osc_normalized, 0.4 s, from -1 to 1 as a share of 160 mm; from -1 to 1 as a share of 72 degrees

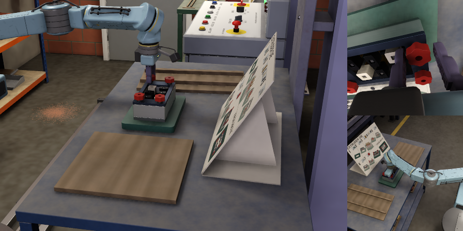R 709 177 99, 0 0 -100, 3 100 0, 37. Base. Camera 1025 -1158 615, -16 89 -43, 98 18 0

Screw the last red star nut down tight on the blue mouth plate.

[0.083, 0.042, 0.002, 0.003, -0.005, 0.691, -0.03, 0.000, 0.000, 0.000]
